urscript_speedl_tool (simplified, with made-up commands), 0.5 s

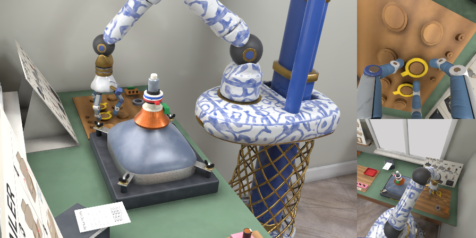R -218 683 1344, 0 100 0, -98 0 -22, 61, tips 0 -38 147, 33 20 147, -33 19 147. Base. Camera 711, 4 46 89, 100 -8 0

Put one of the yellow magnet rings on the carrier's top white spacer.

speedl(in_tool([0.000, 0.000, 0.016, 0.00, 0.00, 0.00]), a=5)
rq_move(192)
set_thumb([0.000, 0.016, 0.000])
set_index([-0.013, -0.007, 0.000])
set_middle([0.015, -0.008, -0.001])
set_base([0.000, 0.000, 0.000])
